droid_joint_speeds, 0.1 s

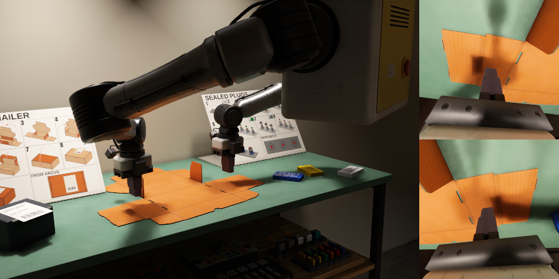R joints 63 47 -92 105 66 -73 78, 458 -225 57, 1 2 -100, -28 -96 -2, 0. L joints 68 24 -93 80 72 -74 42, 555 101 57, 0 -2 -100, -28 -96 2, 0. Torso joints 402. Base. Camera -285 900 442, 57 -79 -21, -81 -58 -2

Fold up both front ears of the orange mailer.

[-0.15, 0.14, -0.17, 0.58, -0.32, -0.22, 0.51, 1.00, -0.07, 0.44, -0.17, 0.81, -0.31, -0.07, 0.47, 1.00, -0.006, 0.000, 0.000, 0.00]
